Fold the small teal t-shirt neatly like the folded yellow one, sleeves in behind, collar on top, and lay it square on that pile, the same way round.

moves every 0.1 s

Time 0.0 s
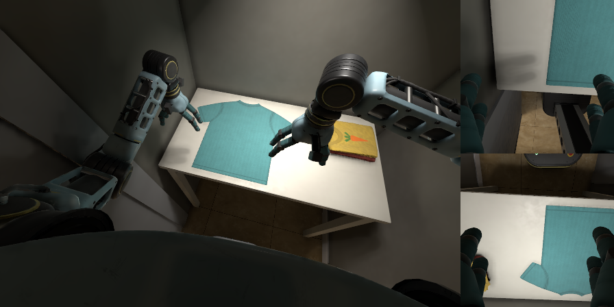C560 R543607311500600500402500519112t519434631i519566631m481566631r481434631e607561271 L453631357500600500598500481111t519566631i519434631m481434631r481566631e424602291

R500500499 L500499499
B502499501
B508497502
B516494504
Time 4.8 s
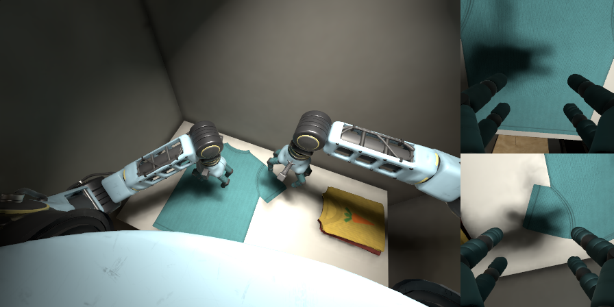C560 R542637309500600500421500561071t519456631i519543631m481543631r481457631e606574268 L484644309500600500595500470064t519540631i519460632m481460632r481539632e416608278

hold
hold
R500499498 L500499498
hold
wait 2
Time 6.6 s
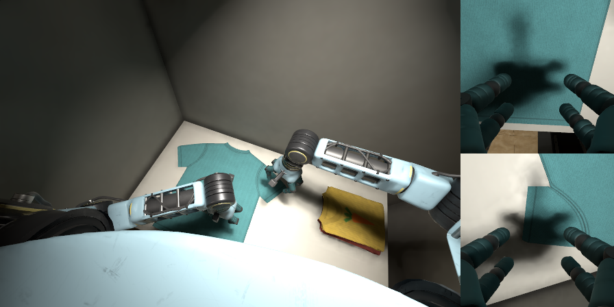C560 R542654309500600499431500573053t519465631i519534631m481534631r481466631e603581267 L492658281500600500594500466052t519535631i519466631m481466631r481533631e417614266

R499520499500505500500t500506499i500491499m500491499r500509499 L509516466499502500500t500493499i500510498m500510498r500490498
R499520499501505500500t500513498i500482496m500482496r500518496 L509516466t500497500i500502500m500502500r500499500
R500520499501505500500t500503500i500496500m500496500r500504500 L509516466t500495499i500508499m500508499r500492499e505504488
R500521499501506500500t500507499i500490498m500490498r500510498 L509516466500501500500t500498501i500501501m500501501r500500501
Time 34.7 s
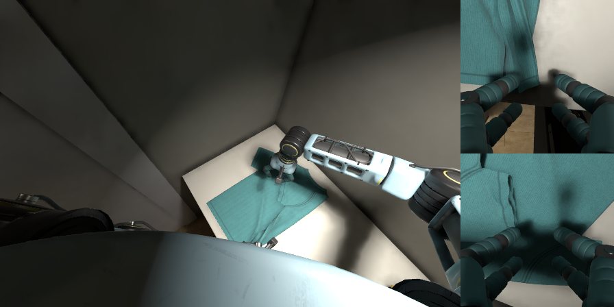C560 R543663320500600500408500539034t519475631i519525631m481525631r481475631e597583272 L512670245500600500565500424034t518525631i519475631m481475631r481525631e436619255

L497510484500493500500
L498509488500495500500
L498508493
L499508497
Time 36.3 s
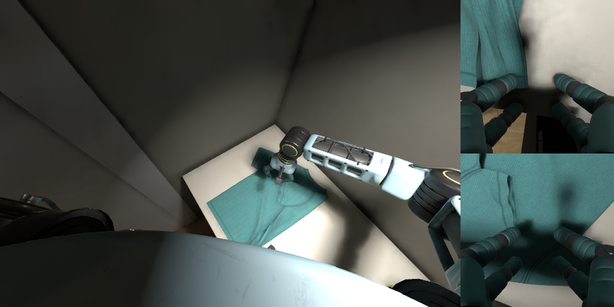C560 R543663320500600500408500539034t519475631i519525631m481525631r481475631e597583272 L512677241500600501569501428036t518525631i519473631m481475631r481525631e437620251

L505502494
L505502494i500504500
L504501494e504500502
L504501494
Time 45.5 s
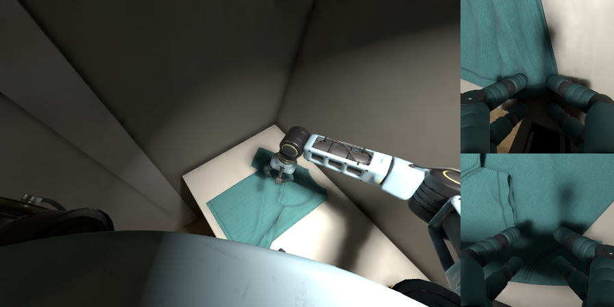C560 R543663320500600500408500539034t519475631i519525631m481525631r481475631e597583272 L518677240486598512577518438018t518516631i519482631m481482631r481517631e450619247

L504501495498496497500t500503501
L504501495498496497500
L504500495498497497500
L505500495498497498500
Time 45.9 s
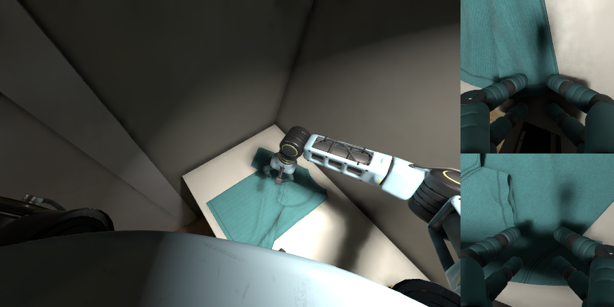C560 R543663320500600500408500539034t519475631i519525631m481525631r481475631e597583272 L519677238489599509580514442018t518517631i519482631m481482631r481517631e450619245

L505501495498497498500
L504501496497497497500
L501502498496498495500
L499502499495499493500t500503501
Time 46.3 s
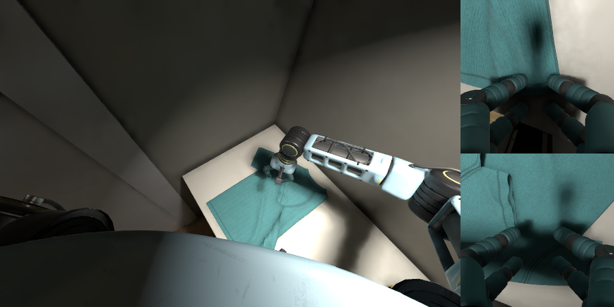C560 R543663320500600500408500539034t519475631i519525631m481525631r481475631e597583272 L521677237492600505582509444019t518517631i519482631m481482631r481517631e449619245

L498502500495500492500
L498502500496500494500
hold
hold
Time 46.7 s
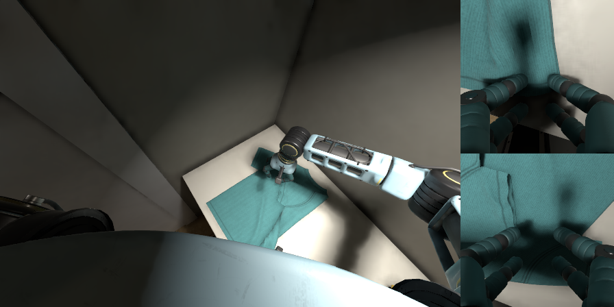C560 R543663320500600500408500539034t519475631i519525631m481525631r481475631e597583272 L521678237500600501583501444019t518518631i519483631m481482631r481517631e445619245

hold
Lt501500500i500501500m500501500r500499500
Lt500494498i500508497m500509497r500491497
Lt500489496i500516494m500516494r500484494
Lt500486495i500520492m500519492r500480492
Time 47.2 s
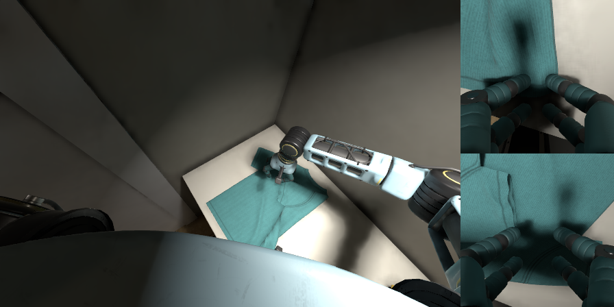C560 R543663320500600500408500539034t519475631i519525631m481525631r481475631e597583272 L521678237500600500583500444014t519516630i519486630m481486630r481514630e445619245

Lt500491496i500514494m500513494r500486494
Lt500492497i500511495m500511495r500489495
Lt500484493i500522487m500522488r500478487
Lt500479489i500529480m500529481r500472480
Lt500479488i500530479m500529480r500471479
Lt500479487i500531478m500529479
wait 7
L498498499500502499500
L496495500500503499500
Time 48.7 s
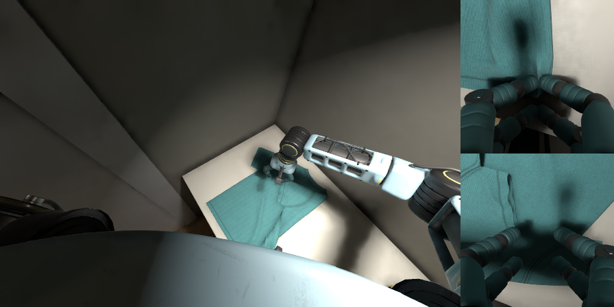C560 R543663320500600500408500539034t519475631i519525631m481525631r481475631e597583272 L521678237500600500583500444000t519509628i519494628m481495627r481505627e445619245

L495493500500505500500
L494492501500506500500
L493491501500507500500
L492490501500507500500
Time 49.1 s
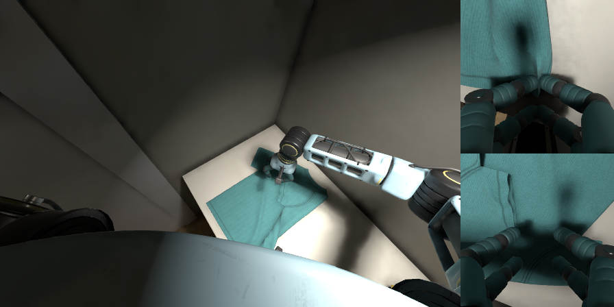C560 R543663320500600500408500539034t519475631i519525631m481525631r481475631e597583272 L519675238500600500579500438000t519509628i519494628m481495627r481505627e443620246

L492490501500507500500e494500509
L493490501500507500500
L494492501500506500500
L495493500500505500500
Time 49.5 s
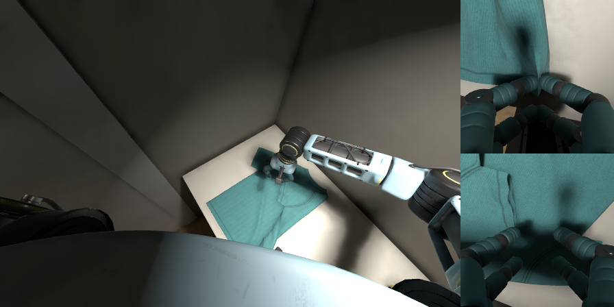C560 R543663320500600500408500539034t519475631i519525631m481525631r481475631e597583272 L517672238500600500574500432000t519509628i519494628m481495627r481505627e441620249

L496496500
L498498499500502500500
hold
hold
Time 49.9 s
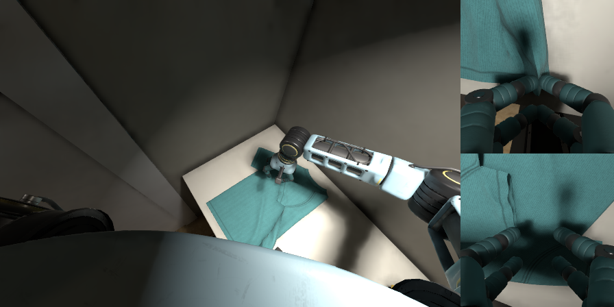C560 R543663320500600500408500539034t519475631i519525631m481525631r481475631e597583272 L516671238500600500572500430000t519509628i519494628m481495627r481505627e440620249

hold
hold
L499497500500501500500
L498495501500502500500
L498493501500503500500
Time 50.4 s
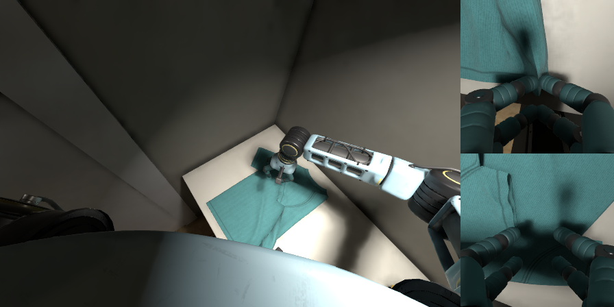C560 R543663320500600500408500539034t519475631i519525631m481525631r481475631e597583272 L516670238500600500571500429000t519509628i519494628m481495627r481505627e440620250

L497493501500503500500
L497492501500504500500
L496493502500504500500
L495494503500505500500
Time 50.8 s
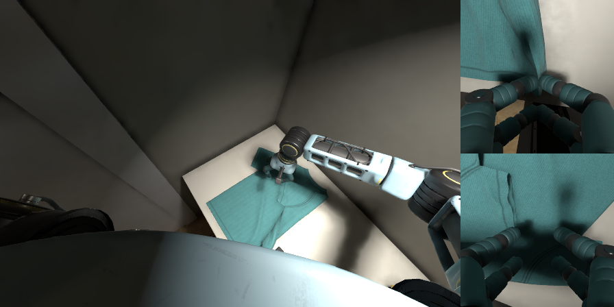C560 R543663320500600500408500539034t519475631i519525631m481525631r481475631e597583272 L515668239500600500567500426000t519509628i519494628m481495627r481505627e440620251

L494494504500505500500
L493496504501506500500
L492497505501506500500
L490499505500506500500
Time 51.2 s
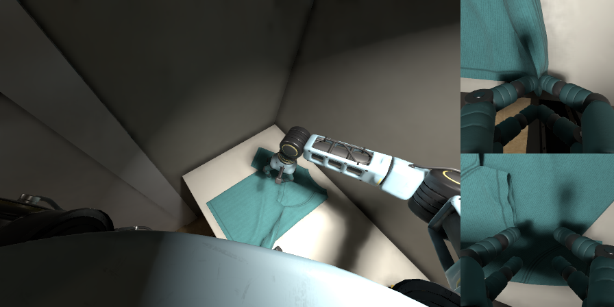C560 R543663320500600500408500539034t519475631i519525631m481525631r481475631e597583272 L513667241500600500562500422000t519509628i519494628m481495627r481505627e438620252

L489500506500506500500
L488501507500506500500
L488502508500505500500
L488503508500505500500
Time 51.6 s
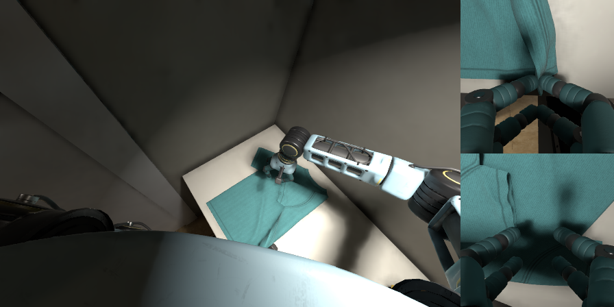C560 R543663320500600500408500539034t519475631i519525631m481525631r481475631e597583272 L509667243500600500557500418000t519509628i519494628m481495627r481505627e434619255

L489503508500504500500
L490504508500504501500
L490504508e491498510
L491505508500503500500
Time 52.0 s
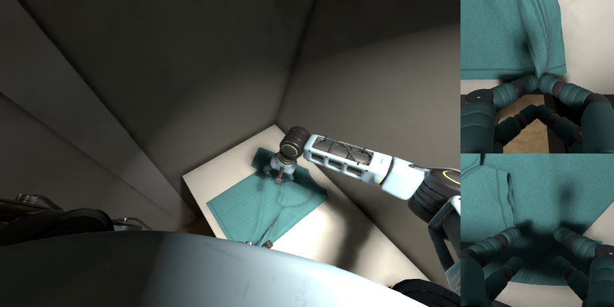C560 R543663320500600500408500539034t519475631i519525631m481525631r481475631e597583272 L506668246500600500554500416000t519509628i519494628m481495627r481505627e431619257

L492506507
L493507507500502500500
L494507506500502500500
L494508505
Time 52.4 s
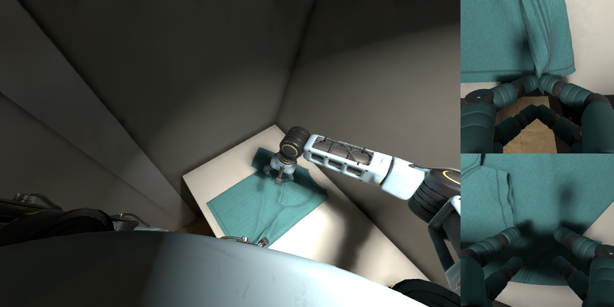C560 R543663320500600500408500539034t519475631i519525631m481525631r481475631e597583272 L504671249500600500552500414000t519509628i519494628m481495627r481505627e429618259

L495508504
L496508504
L497508503
L497508503
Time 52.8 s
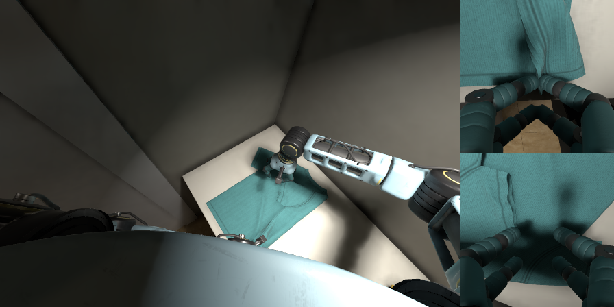C560 R543663320500600500408500539034t519475631i519525631m481525631r481475631e597583272 L503673250500600500551500414000t519509628i519494628m481495627r481505627e427618260

L497507502
L498505502
hold
hold
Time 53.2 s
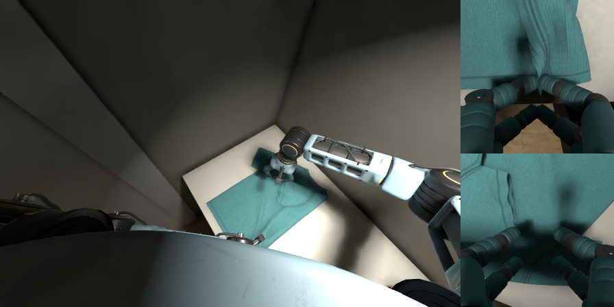C560 R543663320500600500408500539034t519475631i519525631m481525631r481475631e597583272 L502675251500600500551500414000t519509628i519494628m481495627r481505627e427617260

hold
hold
hold
hold
Lt500479488
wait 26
Lt500479488
hold
hold
hold
hold
hold
hold
hold
hold
hold
hold
hold
hold
Lr500470478
hold
hold
hold
L498499501
L497498503
L496498505
L495498506
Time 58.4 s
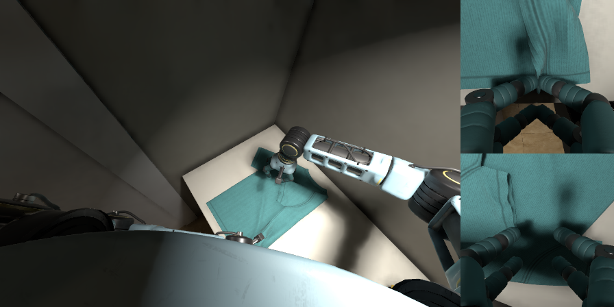C560 R543663320500600500408500539034t519475631i519525631m481525631r481475631e597583272 L502675252500600500551500414000t518508628i519493628m481495627r481505628e426617261

L495499507
L494500507
L494501507
L494502506
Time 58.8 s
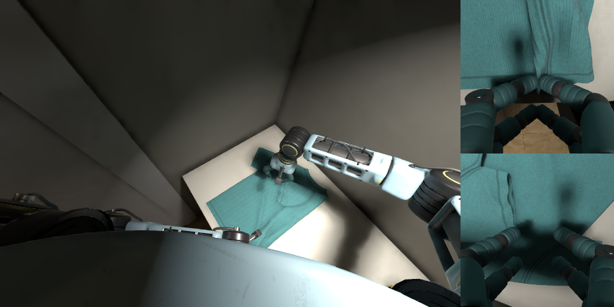C560 R543663320500600500408500539034t519475631i519525631m481525631r481475631e597583272 L500675255500600500551500414000t518508628i519493628m481495627r481505628e424617262

L495502505
L496503505i500531478r500471479
L496502504t500485493i500523486m500521487r500479487
L497501504t500497499i500507497m500505498r500496498
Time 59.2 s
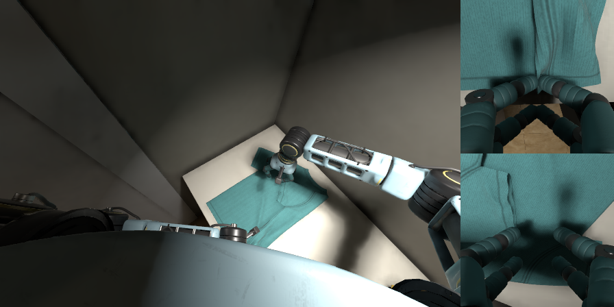C560 R543663320500600500408500539034t519475631i519525631m481525631r481475631e597583272 L499675256500600500551500414000t518508628i519493628m481495627r481505628e423616262

L497500503t500506502i500493502m500492503r500509503
L497500503t500511503i500488503m500487503r500513503
L497500503t500512503i500486503m500488503
L498500503m500490502r500510502
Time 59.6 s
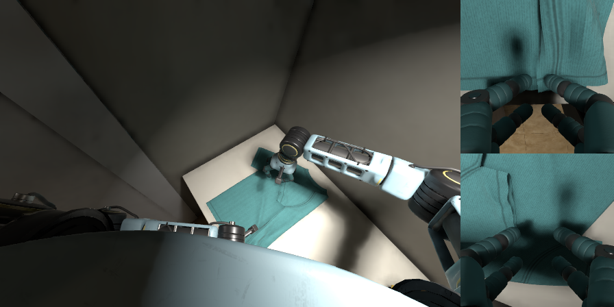C560 R543663320500600500408500539034t519475631i519525631m481525631r481475631e597583272 L498676258500600500551500414016t518517631i519485631m481485630r481515630e422616263

L498500503t500505500i500493501m500493501r500507501
L497500503i500497500m500495500r500505500
L497499504
L497499504
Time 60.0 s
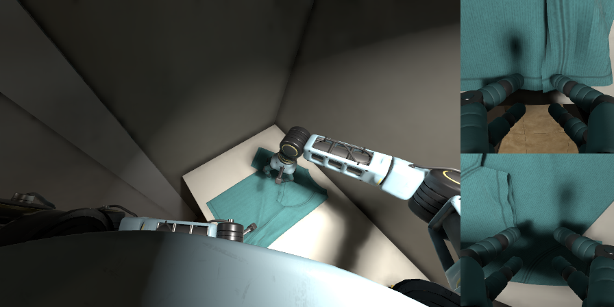C560 R543663320500600500408500539034t519475631i519525631m481525631r481475631e597583272 L497676259500600500551500414027t518522631i519479631m481479631r481521631e421615263

L497499504
L496499504
L496499505
L496499505
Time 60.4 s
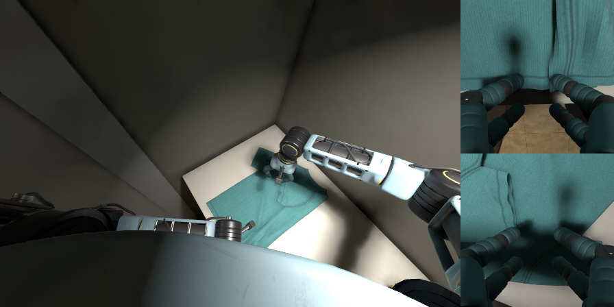C560 R543663320500600500408500539034t519475631i519525631m481525631r481475631e597583272 L496675261500600500551500414027t518522631i519478631m481478631r481522631e420615264

L498499503
hold
hold
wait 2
Le500502488
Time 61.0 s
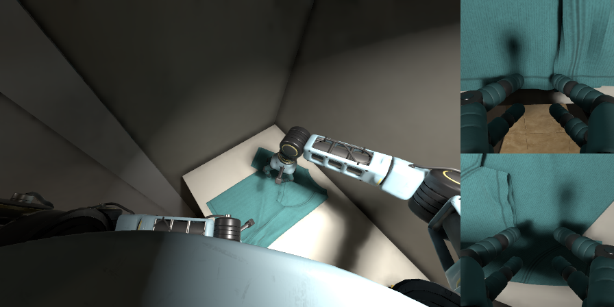C560 R543663320500600500408500539034t519475631i519525631m481525631r481475631e597583272 L496675262500600500551500414027t518522631i519478631m481478631r481522631e419615264

Le500504477
Le500505472
hold
hold
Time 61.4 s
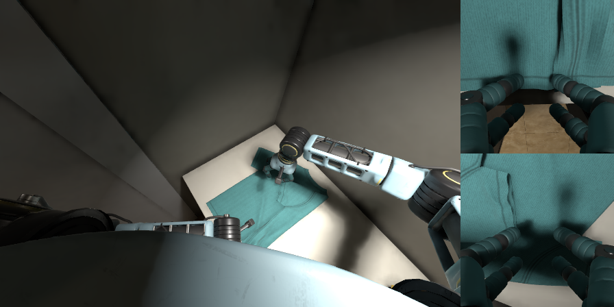C560 R543663320500600500408500539034t519475631i519525631m481525631r481475631e597583272 L496675262500600499551499414027t518522631i519478631m481478631r481522631e419616257

hold
hold
R498499504t500501500i500499500m500499500r500501500 L497496503501499500500t500499500
R496499508500501500500i500498500m500498500r500502500 L495493506501498500500i500502500m500501500r500499500
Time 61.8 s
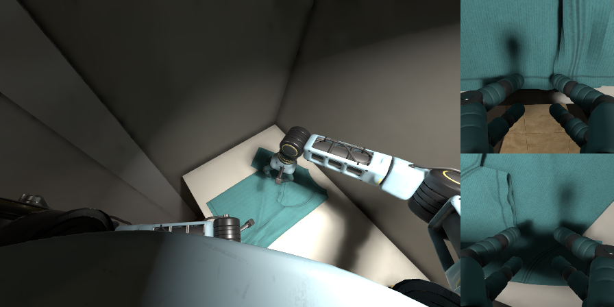C560 R543663320500600500408500539034t519475631i519525631m481525631r481475631e597583272 L496675262500600500551500414027t518522631i519478631m481478631r481522631e419616257

R493498512t500505498i500493498m500493498r500507498 L492490510500497500500i500501500
R492499514t500501500i500499500m500499500r500501500 L491490512500497500500i500502500
R491499516500501500500t500501500e486498512 L490489515500497500500t500499500i500500499
R491500518t500499501i500500501m500501501r500499501 L489490516i500501500
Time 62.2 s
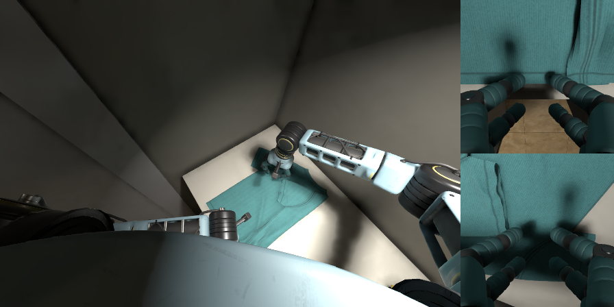C560 R541663325500600500409500540028t519477631i519522631m481522631r481478631e593583275 L493672266500600500554500416025t518521631i519480631m481479631r481521631e417615258

R491500519501502500500t500501500i500500501 L487491518500498500500t500496499i500506498m500506499r500494499
R491501520i500499500m500499500r500501500 L486493520t500499500i500500501m500500501r500500501
R490503520501502500500 L484495522t500497499i500505499m500505499r500495499
R490504520i500498500m500499500r500501500 L484497523t500500501i500500501m500501500r500499500
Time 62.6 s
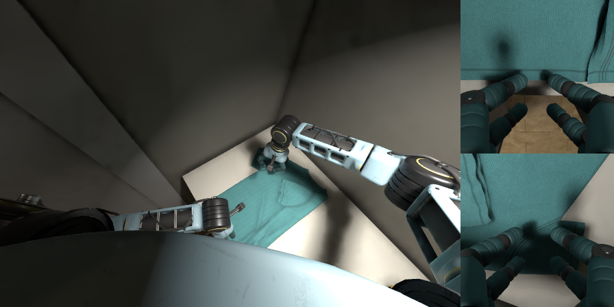C560 R538663331500600500409500542027t519478631i519522631m481522631r481478631e587583279 L489669272500600500556499417020t518519631i519482631m481481631r481519631e413613260

R490506519500501500500t500504499i500493498m500494498r500506498 L483500524i500499500m500499500r500501500
R490507518t499500500i500499500m500499500r500501500 L484501524t500501500i500499500m500501500r500499500
R491509517t500503500i500495499m500495499r500505499 L484503523i500499500m500499500r500501500
R492510516t500499501i500501501m500501501r500499501 L485504522t500499500
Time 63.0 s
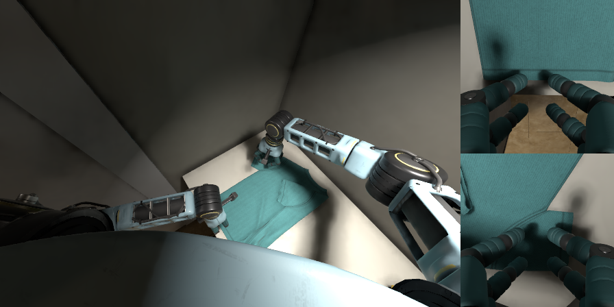C560 R534666338500600499410500543022t518479631i519518631m481519630r481481631e579584282 L483669281500600500556499417020t518519631i519482631m481482631r481518631e409610263

R492511515t500503499i500496499m500496499r500504499 L486505519
R493510514t499500500i500501500m500501500r500499500 L487505518t500501500
R494509512t500501500i500502500m500501500r500499500 L489504516t500497499i500506499m500506499r500494499
R495508510m500502501 L491503513t500499500i500500501m500501500r500499500
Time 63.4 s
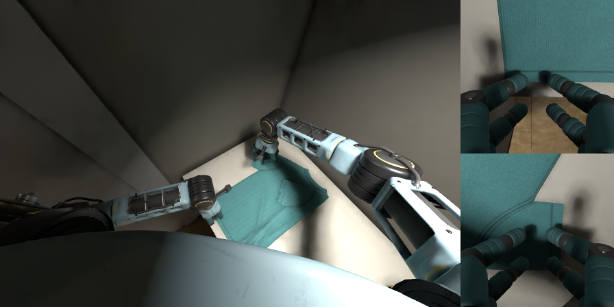C560 R532669343500600499410500543020t518481631i519517631m481518630r481482630e571586284 L479671287500600500556499417019t518518631i519483631m481482631r481518631e406608264

R496506506r500499501 L494502508
L497501504i500498501m500498501r500502501
Li500499500
hold
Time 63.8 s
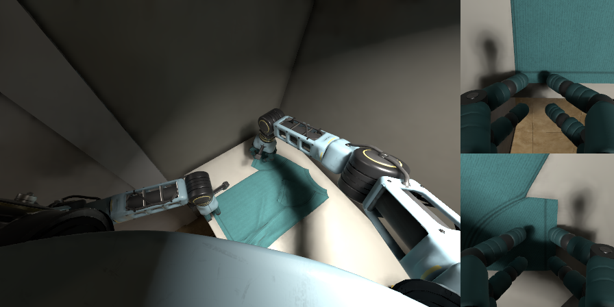C560 R531671345500600500410500543022t519481631i519519631m481519631r481481631e568586284 L477672290500600500556500417018t518517631i519483631m481482631r481517631e405608265

R501499499
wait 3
R501499499
hold
hold
R501501499 L500501499
R501503499 L500504499
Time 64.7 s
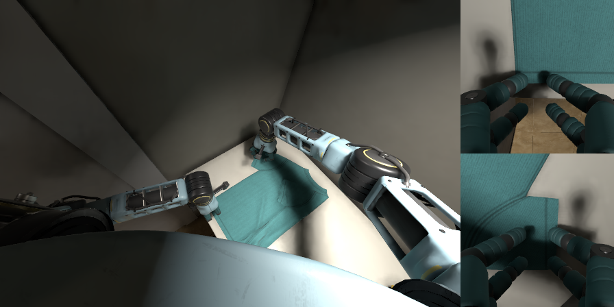C560 R531671345500600500410500543022t519481631i519519631m481519631r481481631e568586284 L477672290500600500556500417018t518517631i519483631m481482631r481518631e405608265

R500506498 L500506499
R499507498 L500507500
R499509499 L500508500
R500509499 L499509500
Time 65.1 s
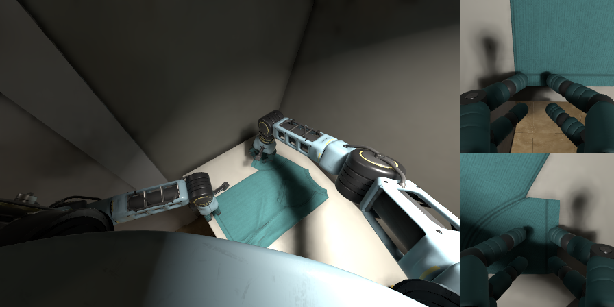C560 R531674345500600500410500543022t519481631i519519631m481519631r481481631e566587284 L477674290500600500556500417018t518517631i519483631m481482631r481518631e406608265

R500510499 L499509500
R500509499 L500509500
R500508499 L500508500
R500506499 L500506500
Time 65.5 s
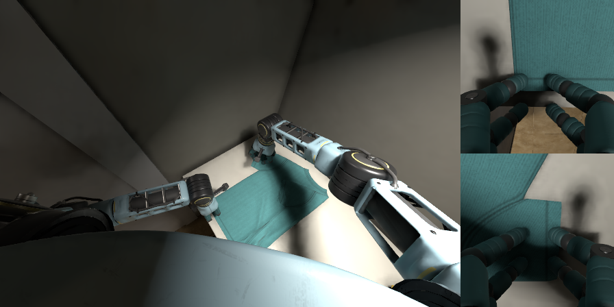C560 R531677345500600500410500543022t519481631i519519631m481519631r481481631e563588284 L477677290500600500556500417018t518517631i519483631m481482631r481518631e406608264

R500504499
hold
hold
Li500499500
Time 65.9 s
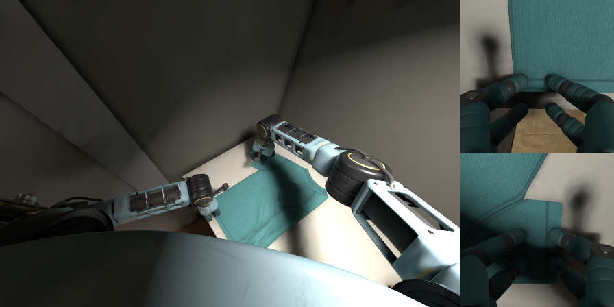C560 R531678345500600500410500543022t519481631i519519631m481519631r481481631e562588284 L477678291501600500556499417018t518517631i519483631m481482631r481518631e406608265

Lt500501500
hold
Rt500503499i500496499m500495498r500505498 L500501499
R502501498t500508497i500488496m500487495r500514495 L501501498
R504501497t500516494i500476490m500476489r500525489 L502501497t500497499i500504499m500505498r500495498
R505500497t500522489i500467481m500467481r500533480 L503501495t500492497i500513495m500514495r500486495
R505499497t500521489i500470480m500470481r500530480 L503501495t500485493i500525488m500525488r500475488
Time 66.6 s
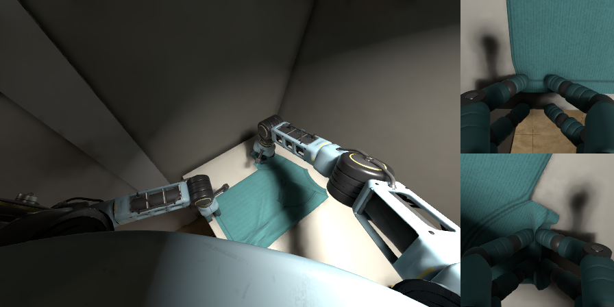C560 R532678345500600500410500543000t519490628i519507627m481508627r481492627e563589283 L477678290501600500556500417016t518516630i519484631m481484631r481516631e407609264

R504499496r500530480 L503501495t500478488i500534479m500533479r500467479
R505499496m500471481 L502500495t500480489i500529480m500529480r500471480
R505499496i500473481m500470480 L502500495
R505499497t500520490r500531479 L503499495
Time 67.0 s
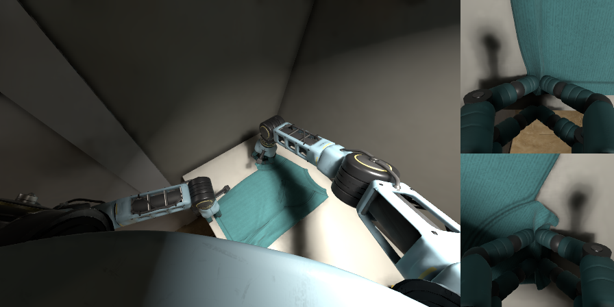C560 R533678344500600500410500543000t519491627i519506627m481508627r481492628e565589283 L478678288500600500556500417000t518509627i519494627m481495626r481505626e407609264

R504499497i500472481 L503499495t500480489
R504500497t500520489m500470479r500531478 L503499495
R504500497m500469479 L502500496
hold
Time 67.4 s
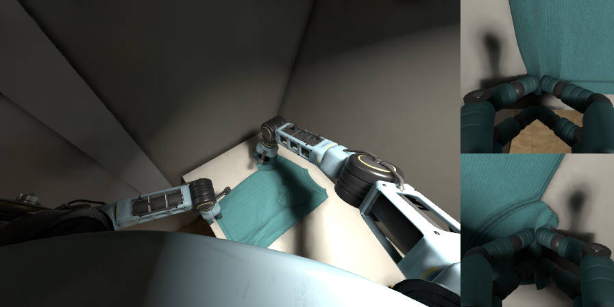C560 R534678343500600500410500543000t519491628i519507627m481508628r481492628e567589283 L479678287500600500556500417000t518509627i519494627m481495627r481505627e407609263

hold
Ri500471480
Rm500469478
Rr500532477
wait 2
R502492496500502500500 L501497498
R504485494500504500500 L502494497
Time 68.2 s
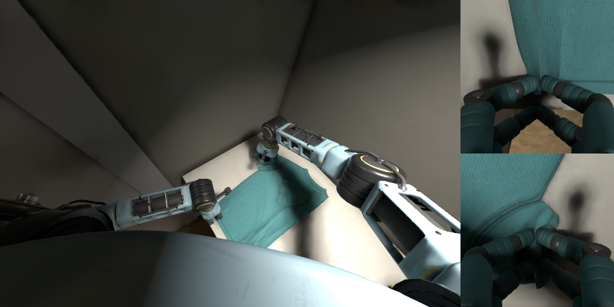C560 R535677343500600500410500544000t519491628i519506627m481507628r481492628e568589282 L479678287500600500556500417000t518509627i519494627m481495627r481505627e408609263

R506480492500505500500 L503491496
R507479491500506500500e525491499 L503491495
R507479489500507500500e525490498 L503491494e500500503
R507479488500508500500 L503492494
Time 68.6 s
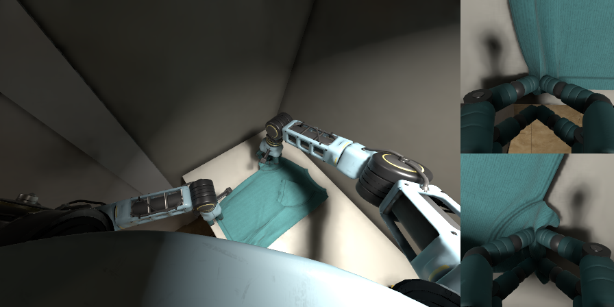C560 R537671341500600500413500549000t519491628i519506627m481507628r481492628e576586282 L480675286500600500556500417000t518509627i519494627m481495627r481505627e407609263

R508479487500508500500 L504491494
R509481486500509500500 L504492493
R509482485500510500500 L505492492
R510483484499511500500 L505493492
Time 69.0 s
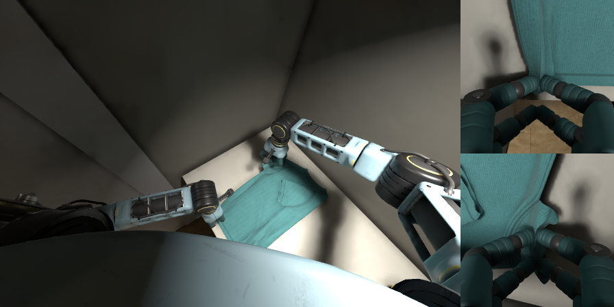C560 R539665336500600501418500558000t518491628i519506627m481507628r481492628e585584280 L481672284500600500556500417000t518509627i519494627m481495627r481505627e408610263

R510484483499511500500 L505493492
R511485483499512500500 L505494492
R511487482500512500500 L505494491
R512489481500512500500 L505495491
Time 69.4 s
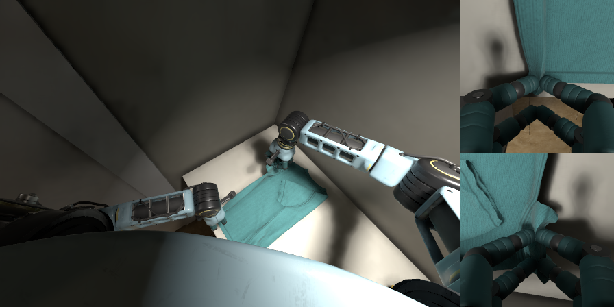C560 R543659330500600500428500570000t518491628i519506627m481507628r481492628e592582276 L483670281500600500556500417000t518509627i519494627m481495627r481505627e409610263

R512490481500513500500 L505495491
R512492481499513500500 L506496491
R512493480499514500500 L506497490
R512495480499514500500 L506497490
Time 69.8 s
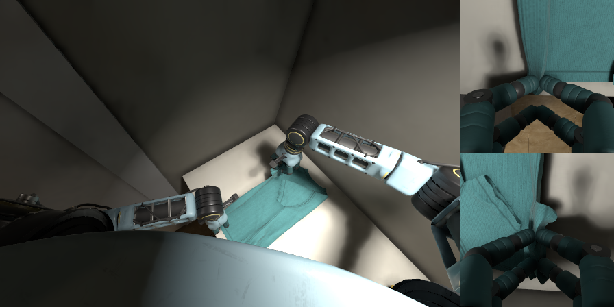C560 R547656324500600500440500580000t518491628i519506627m481507628r481492628e598581272 L485669278500600500556500417000t518509627i519494627m481495627r481505627e410611262

R513497480500514500500 L505498491
R513499480500513500500 L505499491
R513501480500513500500 L506500491
R512502480500513500500 L506500490
